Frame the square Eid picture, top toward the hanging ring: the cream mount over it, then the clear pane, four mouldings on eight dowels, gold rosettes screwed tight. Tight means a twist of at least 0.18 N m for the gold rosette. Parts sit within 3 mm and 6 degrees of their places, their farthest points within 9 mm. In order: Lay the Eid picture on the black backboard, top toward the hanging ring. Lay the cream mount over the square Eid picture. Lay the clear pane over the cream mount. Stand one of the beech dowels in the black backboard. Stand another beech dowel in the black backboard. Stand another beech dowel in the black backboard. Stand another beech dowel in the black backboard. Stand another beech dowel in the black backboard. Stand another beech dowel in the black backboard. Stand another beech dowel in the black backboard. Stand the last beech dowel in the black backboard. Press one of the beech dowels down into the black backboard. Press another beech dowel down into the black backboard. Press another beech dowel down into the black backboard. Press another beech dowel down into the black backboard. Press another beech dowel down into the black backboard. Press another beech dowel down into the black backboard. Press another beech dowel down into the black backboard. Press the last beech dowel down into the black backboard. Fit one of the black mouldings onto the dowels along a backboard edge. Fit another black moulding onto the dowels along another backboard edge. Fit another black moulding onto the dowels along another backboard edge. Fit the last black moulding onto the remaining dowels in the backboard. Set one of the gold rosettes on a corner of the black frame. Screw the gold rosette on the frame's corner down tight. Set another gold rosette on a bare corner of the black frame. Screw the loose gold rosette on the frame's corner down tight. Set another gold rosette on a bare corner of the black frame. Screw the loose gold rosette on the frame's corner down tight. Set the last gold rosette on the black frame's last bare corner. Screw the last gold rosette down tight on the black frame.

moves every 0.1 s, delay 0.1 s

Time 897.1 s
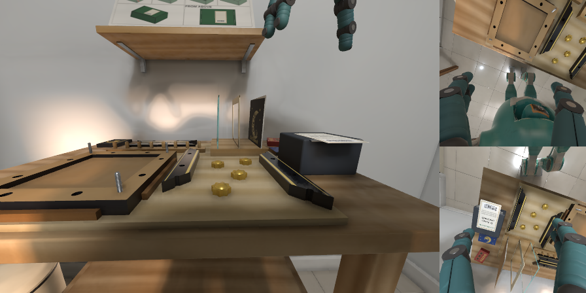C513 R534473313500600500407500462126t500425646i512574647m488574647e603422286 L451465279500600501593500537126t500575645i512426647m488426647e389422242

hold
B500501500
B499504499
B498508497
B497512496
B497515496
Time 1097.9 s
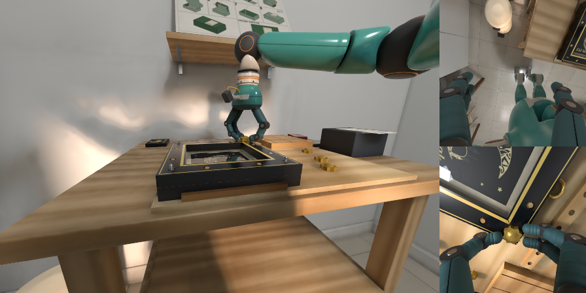C513 R517522354500600500424500565029t500476629i512522631m488522631e584474324 L429466270499600501593500537126t500575645i512426647m488426647e376429224

R500500500500442500500
R500499500500441500500
R499500499500442500500
R500501499500442500500
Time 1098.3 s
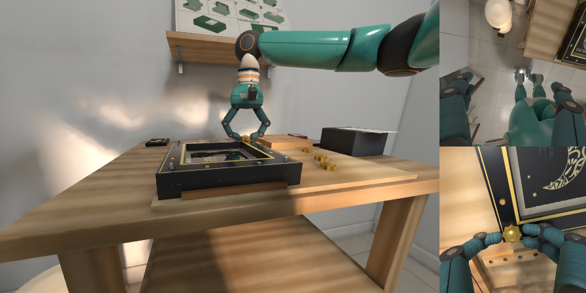C513 R517521354500600500401500483029t500476629i512522631m488522631e584473324 L429465270500600501593500537126t500575645i512426647m488426647e376429224

R500500500500442500500e500497500
R500500500500442500500
R500500499500442500500
R500501499500442500500
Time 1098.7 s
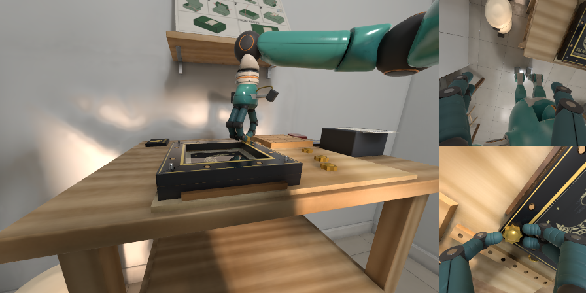C513 R517522354500600500450500414029t500476629i512522631m488522631e584473324 L429465270499600501593500537126t500575645i512426647m488426647e376429224

R500500500500442500500
R501500500500441500500e500497500
R501500500500441500500
R500499500500442500500
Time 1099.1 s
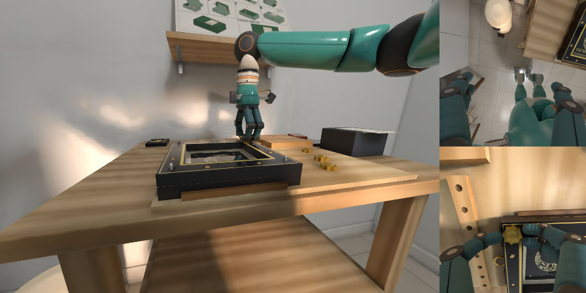C513 R517522354501600500535499406029t500476629i512522631m488522631e584473324 L429465270499600501593500537126t500575645i512426647m488426647e376429224

R500500499500446500500
R500500500500466500500
R501500500500488500500
R500500500
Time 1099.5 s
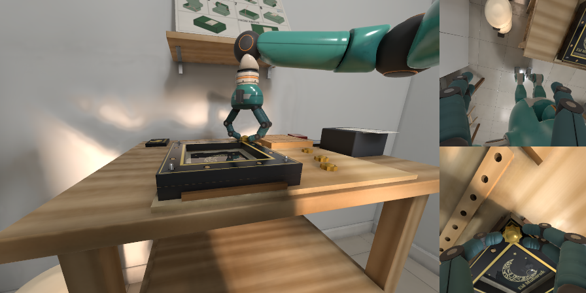C513 R517522354501600500583499444029t500476629i512522631m488522631e584473324 L429466270499600501593500537126t500575645i512426647m488426647e376429224

hold
Rt500505500i500495500m500496500
R500500500500503500500t500506500m500495500
R500500500500505500500i500495500m500495500
R500500500500506500500t500499500i500495500m500495500
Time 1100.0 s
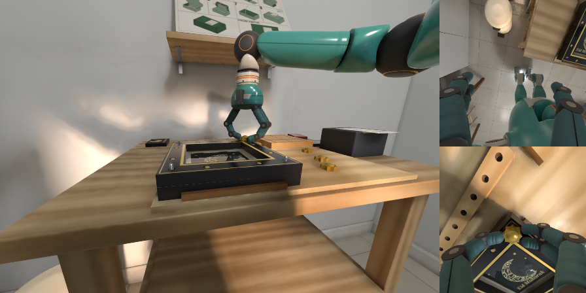C513 R517522354501600500582499443024t500479630i512519631m488520631e584473324 L429466270499600501593500537126t500575645i512426647m488426647e376429224

R501500500500506500500i500499500m500495500
R501500500500506500500i500500499m500495500
R500500500500509500500t500502499i500498499m500499500
R500500500500527500500t500506497i500495498m500498498
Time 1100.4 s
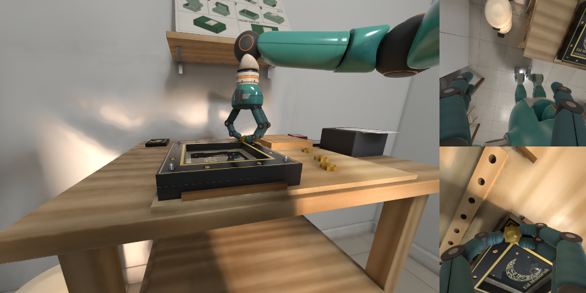C513 R517522354501600500577499436022t500477630i512517631m488515631e584473324 L429465270499600501593500537126t500575645i512426647m488426647e376429224

R499501500500546500500t500507497m500497498e500499500
R500500501500555500500t500507497i500495498m500496498
R500500501500557500500t500507497m500496498
R500500500500558500500i500494497m500495497
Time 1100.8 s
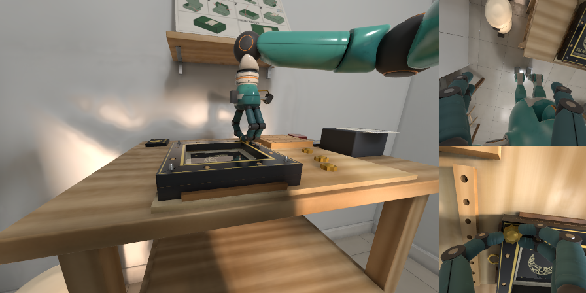C513 R517522354501600499529499404020t500479629i512516631m488515631e584473324 L429466270499600501593500537126t500575645i512426647m488426647e376429224

R500500500500558500500t500508496e500498500
R500500500500557500500t500509496i500493497m500494497
R500500500500557500500m500494497
R500500500500558499500
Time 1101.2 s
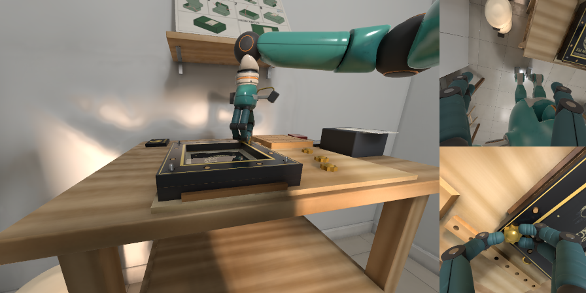C513 R517522354500600499446500416020t500479629i512516631m488515630e584473324 L429466270499600501593500537126t500575645i512426647m488426647e376429224

R500500500500557499500
R501500500500557500500e501498500
R501500500500557500500
R500500500500558500500
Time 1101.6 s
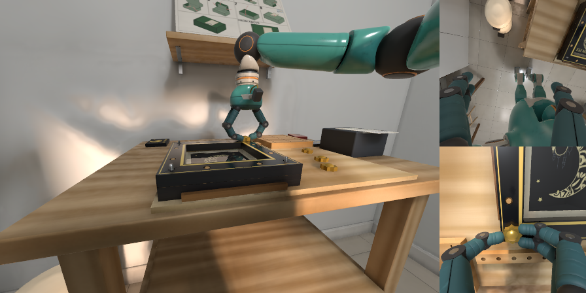C513 R517522355500600500401500486020t500479629i512516631m488515630e584473324 L429466270500600501593500537126t500575645i512426647m488426647e376429224

R500500500500558499500
R500500499500557499500
R500500499500557500500e500498500
R500500499500557500500
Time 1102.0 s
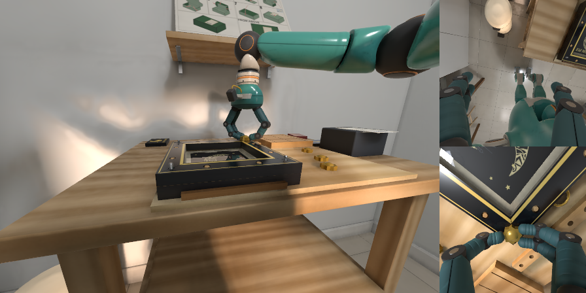C513 R517522355500600500425500567020t500479630i512516631m488515631e584474324 L429465270499600501593500537126t500575645i512426647m488426647e376429224

R500500499500557499500
R500500499500557499500
R500500500500558500500i500492496m500493496
R500500500500558500500e500498500
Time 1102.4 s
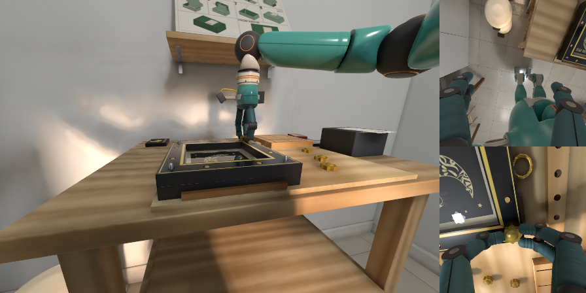C513 R517522354501600500501500600020t500479630i512516631m488515631e584474324 L429465270499600501593500537126t500575645i512426647m488426647e376429224

R499500500500557500500
R499499500500557499500
R499499500500558499500
R499499500500558500500
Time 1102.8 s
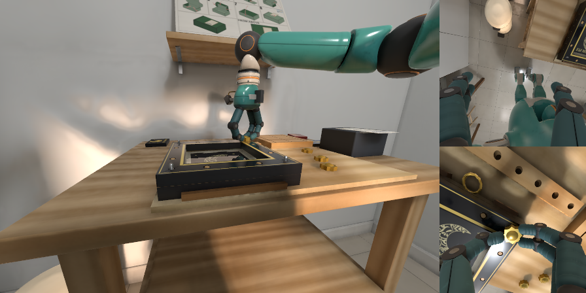C513 R517522354501600500577499564020t500479630i512516631m488515631e584474324 L429465270499600501593500537126t500575645i512426647m488426647e376429224

R500499500500553500500
R500499500500533500500
R500499500500512500500
hold
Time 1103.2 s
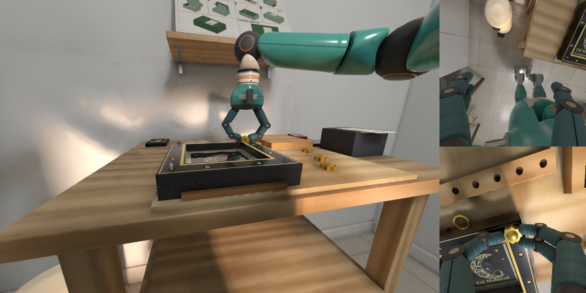C513 R517522354501600500600499498020t500479630i512516631m488515631e584475324 L429465270499600501593500537126t500575645i512426647m488426647e376429224

hold
R500499501500500500500
Rt500506497i500494497m500495497
R500499501500498500500t500502499i500498499m500498499e500496500
R500499501500492500500t500499500i500501500m500501500
R500500501500472500500t500498500i500502500m500502500
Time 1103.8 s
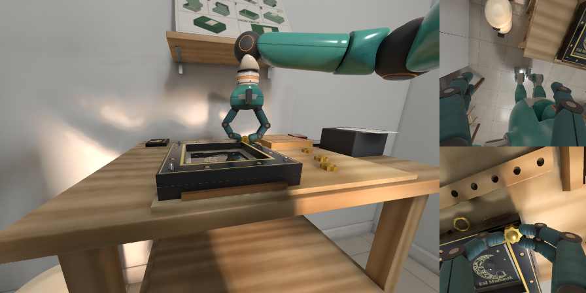C513 R517522354501600500600499497020t500479630i512517631m488515631e584474324 L429466270499600501593500537126t500575645i512426647m488426647e376429224

R500500500500453500500t500497500i500504500m500504500
R500500500500444501500t500496500i500504500m500504500
R500500500500442501500t500498500
R501501500500442500500i500503500m500504500e501497500
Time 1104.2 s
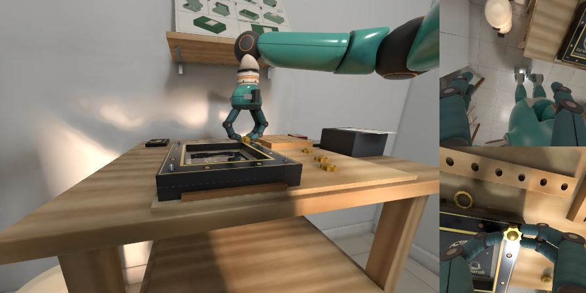C513 R517522354501600500584499554027t500476630i512520631m488519631e584474324 L429466270499600501593500537126t500575645i512426647m488426647e376429224

R500501500500442500500t500501500
R500500501500442500500
R500499501500442500500t500501500
R500500501500442500500
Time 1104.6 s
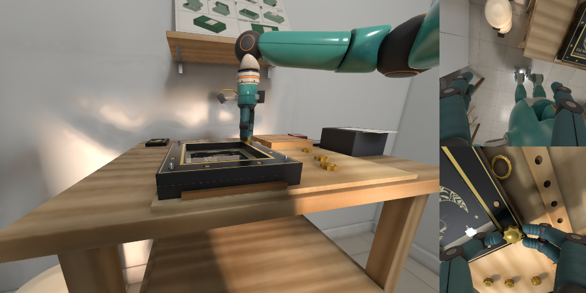C513 R517522354501600500512500599030t500475630i512523631m488522631e584474324 L429465270500600501593500537126t500575645i512426647m488426647e376429224

R499500500500442500500e500497500
R499500500500442500500
R499499500500442500500
R500500500499442500500
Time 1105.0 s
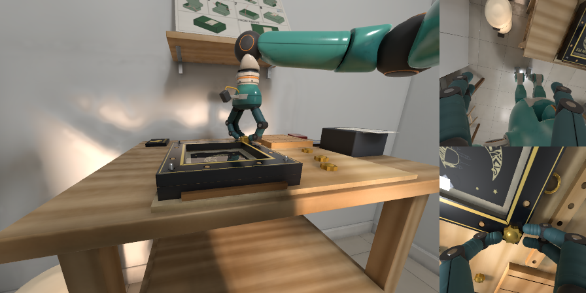C513 R517522355500600501432500573030t500476630i512523631m488523631e584473324 L429465270499600501593500537126t500575645i512426647m488426647e376429224

R500500500500441500500
R500500500500442501500e500498500
R499500499500442500500
R500500499500442500500
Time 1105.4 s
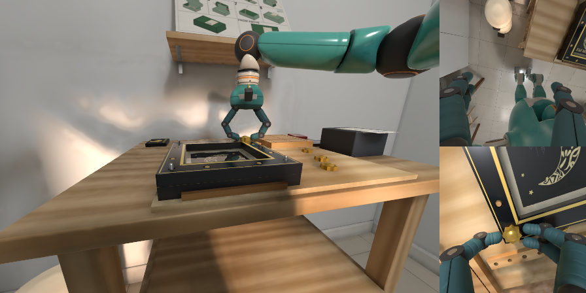C513 R517522354500600500400500495030t500476630i512523631m488523631e584473324 L429465270499600501593500537126t500575645i512426647m488426647e376429224

R500501499500442500500
R500500500500442500500e500498500
R500500500500441500500
R500499500500442500500
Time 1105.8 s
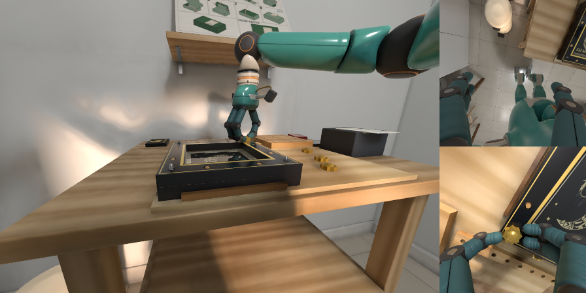C513 R517522354500600500440500420030t500476630i512523631m488523631e584473324 L429466270499600501593500537126t500575645i512426647m488426647e376429224

R500500499500442500500
R500500499500442500500
R500500500500442500500e501497500
R501500500500442500500
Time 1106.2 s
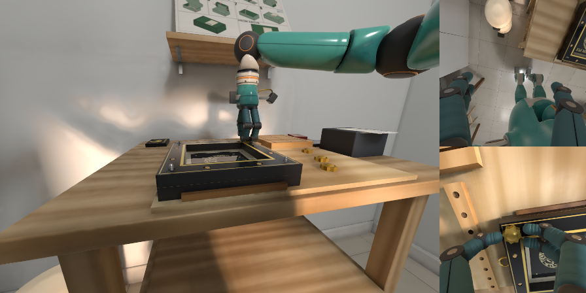C513 R517522354501600500523499403030t500476630i512523631m488523631e584474324 L429466270499600501593500537126t500575645i512426647m488426647e376429224

R501500500500446500500
R500500500500466500500
hold
R500500500499498500500
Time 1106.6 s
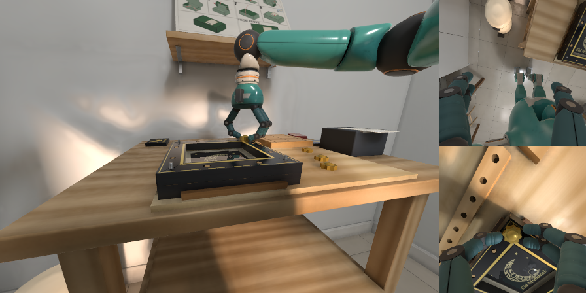C513 R517521354501600500582499442030t500476630i512523631m488523631e584473324 L429465270500600501593500537126t500575645i512426647m488426647e376429224

hold
hold
R500500500500503500500t500505500i500495500m500496500
R500500500501505500500m500495500
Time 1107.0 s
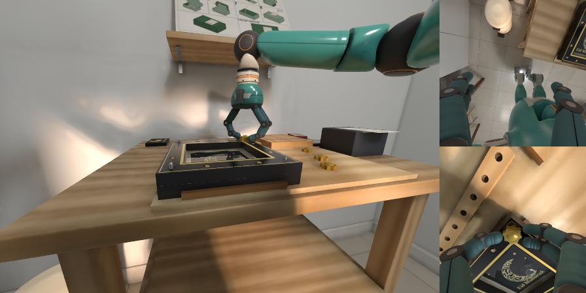C513 R517521354501600499583499444030t500476630i512523631m488523631e584473324 L429465270499600501593500537126t500575645i512426647m488426647e376429224

R500500500500506500500t500505500i500494500m500495500
R500500500500506500500t500498500i500494500m500495500
R500500500500506500500i500499500m500495500
R501500500500509500500i500500499m500495500
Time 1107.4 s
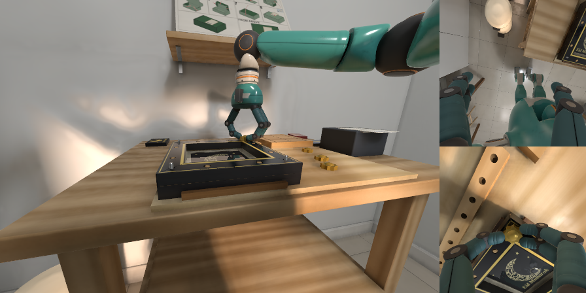C513 R517521354501600499578499437021t500479630i512518631m488517631e584473324 L429465270499600501593500537126t500575645i512426647m488426647e376429224

R500500500500527500500m500498500
R499500500500546500500t500506498i500495498m500497498e500498500
R499501500500555500500t500511495i500492497m500494496
R500500501500557500500t500513493i500489495m500491494
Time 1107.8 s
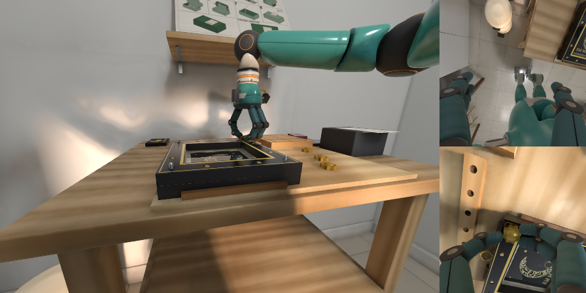C513 R517521354501600499548499412022t500477630i512517630m488515631e584473324 L429465270499600501593500537126t500575645i512426647m488426647e376429224

R500500501500558500500t500512494i500489495m500490494
R500500501500558499500
R500500501500557499500e500498500
R500500501500557500500
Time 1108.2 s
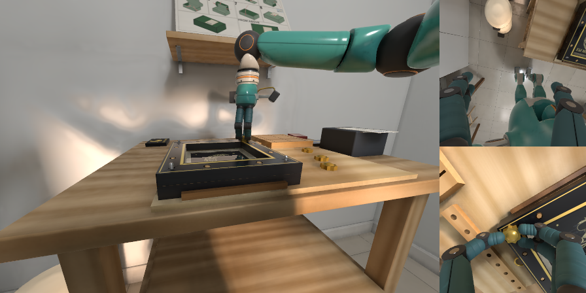C513 R517522354500600499464500407019t500480629i512516630m488515631e584473324 L429465270499600501593500537126t500575645i512426647m488426647e376429224

R500500501500558500500
R500500501500558500500
R501500500500557500500
R501500500500557500500e500498500
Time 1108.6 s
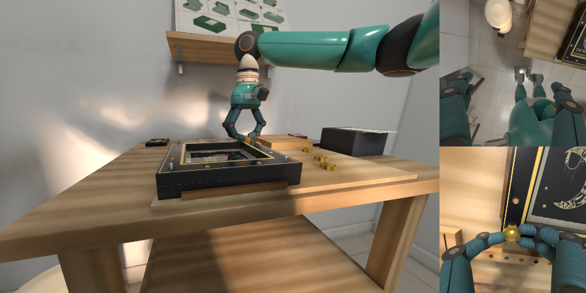C513 R517522354500600499406500467019t500480629i512516630m488515631e584473324 L429465270499600501593500537126t500575645i512426647m488426647e376429224

R501500500500557499500
R501500500500557499500
R501500500500557500500
R501500500500557500500
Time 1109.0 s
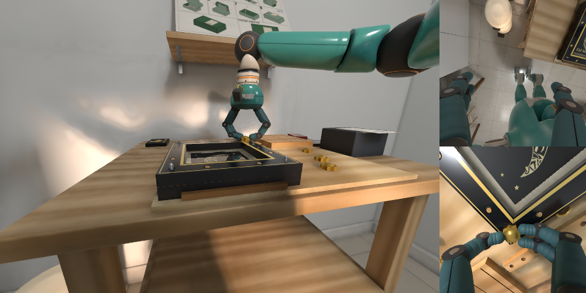C513 R517522355500600500413500549019t500480629i512516630m488515631e584473324 L429465270499600501593500537126t500575645i512426647m488426647e376429224

R501500499500558499500e500498500
R500500499500558499500
R500500499500557500500
R500500499500557500500
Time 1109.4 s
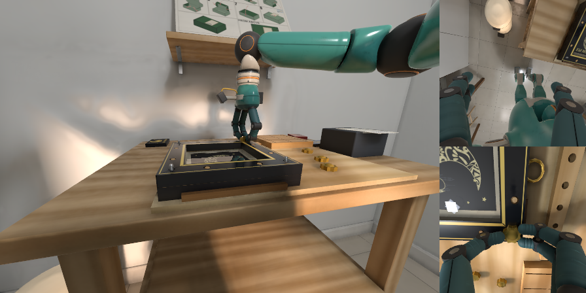C513 R517522354501600500481500598019t500480629i512516630m488515631e584473324 L429466270499600501593500537126t500575645i512426647m488426647e376429224

R500500499500557500500
R500500499500557499500e500499500
R500500499500557499500
R500500499500558500500
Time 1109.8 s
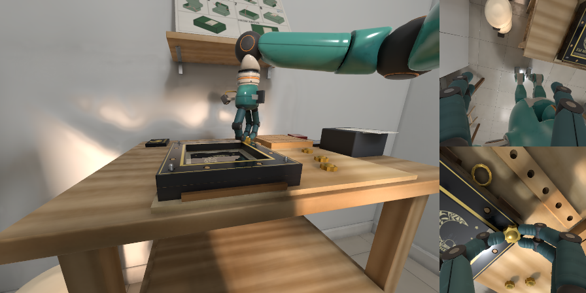C513 R517522354501600500562499579019t500480629i512516630m488515631e584474324 L429466270499600501593500537126t500575645i512426647m488426647e376429224

R499500499500558500500
R499500500500553500500e498498501
R500500500500533500500
R500500500500512500500
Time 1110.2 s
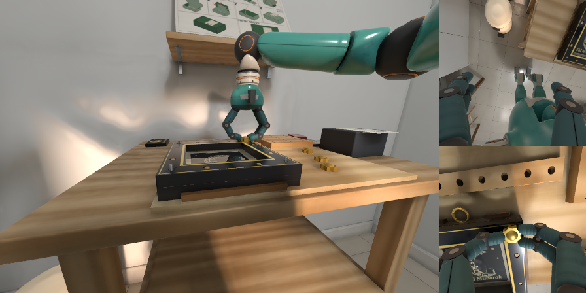C513 R517522354501600500600499507019t500480629i512516630m488515631e584474324 L429466270499600501593500537126t500575645i512426647m488426647e376429224

Rt500508496i500491495m500492495
Rt500507497i500492496
Rt500506498i500494497m500494497
R500500500500498500500t500502499i500498499m500498499
R500500500500492500500t500499500i500501500m500501500
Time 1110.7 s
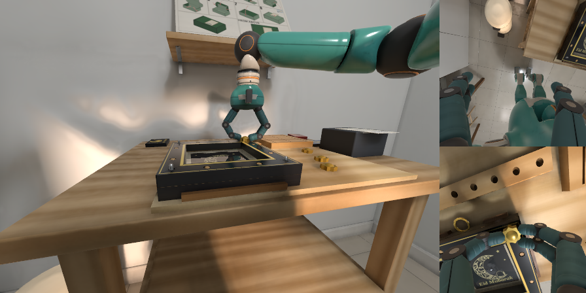C513 R517522354501600500600499496019t500479629i512516630m488515631e584474324 L429466270499600501593500537126t500575645i512426647m488426647e376429224

R500500500500473500500t500498500i500502500m500502500
R500500501500454500500t500497500i500504500m500504500
R500500501500445500500t500496500i500505500m500505500
R500500501500443500500t500496500
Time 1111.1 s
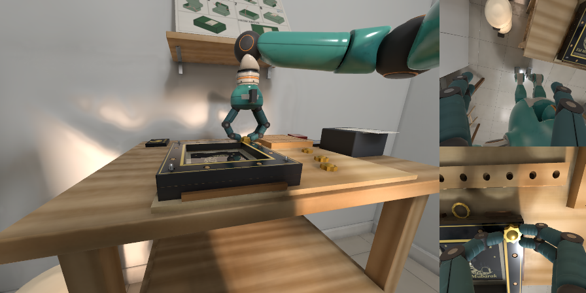C513 R517522354501600500594499534023t500477630i512518631m488517631e584474324 L429466270499600501593500537126t500575645i512426647m488426647e376429224

R500500500500443500500t500499500m500504500e501498500
R500500500499443500500t500501500
R500500500499443501500t500502500
R500500501500443501500
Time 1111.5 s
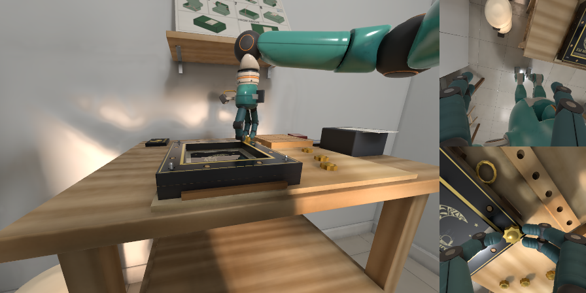C513 R517522354501600500536499593030t500475629i512522631m488522631e584473324 L429465270500600501593500537126t500575645i512426647m488426647e376429224

R500500501500443500500e502497499
R499500500500443500500
R499499500500443500500
R500500500500443500500
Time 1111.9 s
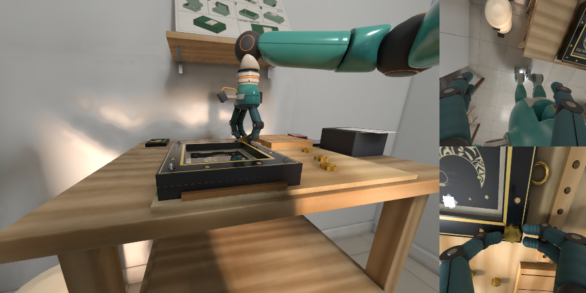C513 R517522355500600500453500588029t500476629i512522631m488522631e584473324 L429465270499600501593500537126t500575645i512426647m488426647e376429224

R500500500500443500500
R499500500500443500500e500498500
R499500500500443501500
R500500500500443500500
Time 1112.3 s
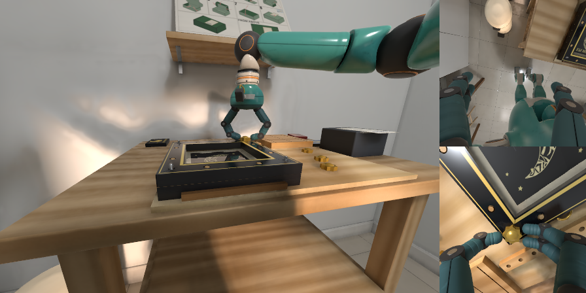C513 R517522354500600500402500522029t500476629i512522631m488522631e584473324 L429465270499600501593500537126t500575645i512426647m488426647e376429224

R500501499500443500500
R500500499500443500500
R500500499500443500500e500497500
R500500500500443500500
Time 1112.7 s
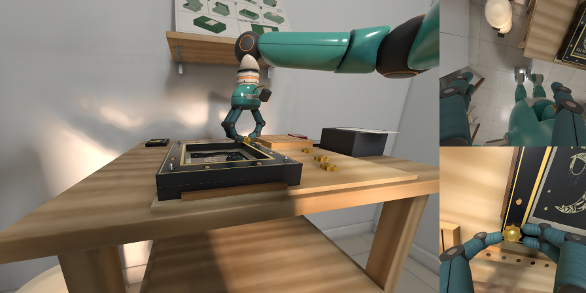C513 R517522354500600500419500441029t500476629i512522631m488522631e584474324 L429466270499600501593500537126t500575645i512426647m488426647e376429224

R500499500500444500500
R500500499500443500500
R500500499500443500500
R500500500500447500500e500498500
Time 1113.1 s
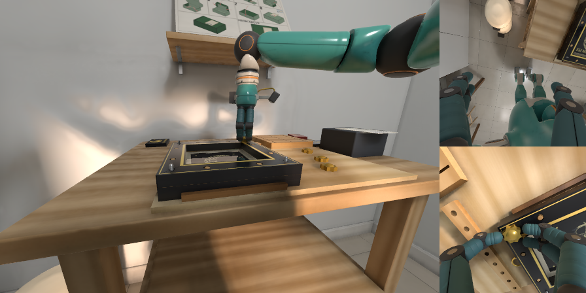C513 R517522354500600500492500400029t500476629i512522631m488522631e584473324 L429466270499600501593500537126t500575645i512426647m488426647e376429224

R500500500500467500500
R501500500500488500500
hold
R500500500
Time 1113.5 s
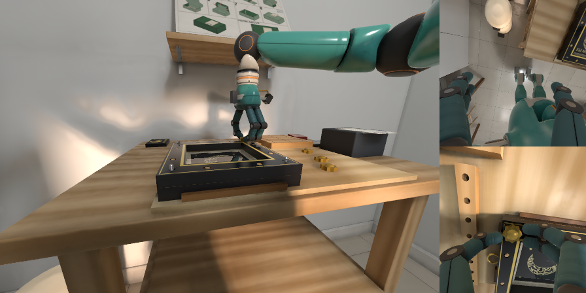C513 R517522354501600500542499409029t500476629i512522631m488522631e584473324 L429466270499600501593500537126t500575645i512426647m488426647e376429224

R500500500500501500500t500504500i500496500m500495499
R500500500500503500500t500505500i500495500m500494499
R500500500500505500500t500502500i500495500
R500500500500506500500t500499500i500495500m500495500
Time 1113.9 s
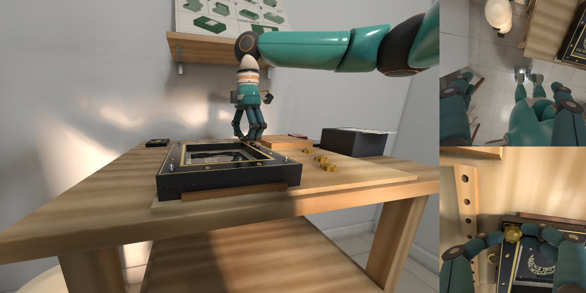C513 R517522354501600500539499408023t500478630i512519631m488518631e584473324 L429466270499600501593500537126t500575645i512426647m488426647e376429224

R500500500500506500500i500495500m500495500
R500500500500505500500i500500499m500495500
R500500500500509500500t500505498i500497498m500498499
R500501500500526500500t500513494i500492496m500493496
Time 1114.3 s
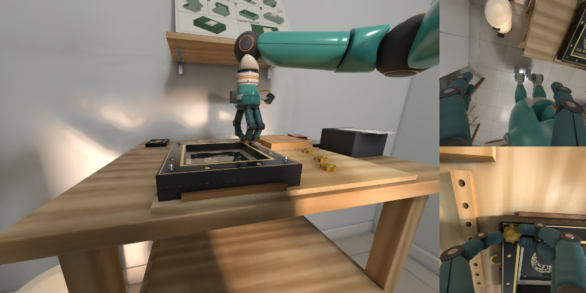C513 R517522354501600500531499405022t500477630i512516631m488515631e584473324 L429466270499600501593500537126t500575645i512426647m488426647e376429224

R500501501500543500500t500518490i500487493m500488492
R500500501500550500500t500513493i500490495m500490494
R500500501500552500500t500515492i500488494m500488493e501498500
R500500501500553500500
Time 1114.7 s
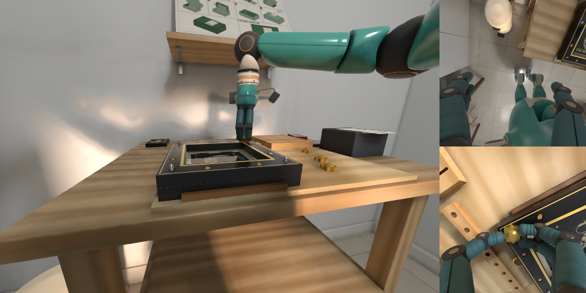C513 R517522354500600500469500405019t500479629i512516630m488515631e584474324 L429466270499600501593500537126t500575645i512426647m488426647e376429224

R500500500500553500500t500516491i500487494m500486492
R500500500500553500500t500517490i500486493m500485491
R500501500500553500500t500519489i500483492m500483490
R500500500500553500500
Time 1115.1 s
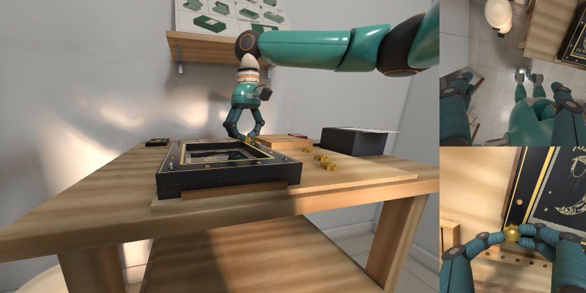C513 R517521354500600500410500456019t500479629i512516630m488515631e584473324 L429465270500600501593500537126t500575645i512426647m488426647e376429224

R500500500500552500500t500520488e500498500
R500501500500552500500
R501501500500553500500
R501501500500553500500
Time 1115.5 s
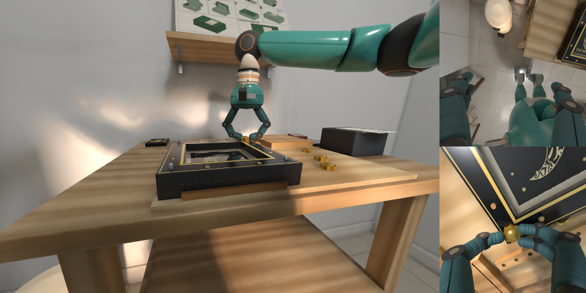C513 R517521355500600500406500533019t500479630i512516631m488515631e584473324 L429465270499600501593500537126t500575645i512426647m488426647e376429224

R501501500500553500500
R500501500500553500500i500483491m500482489e500498500
R500501500500553499500
R500501500500553499500
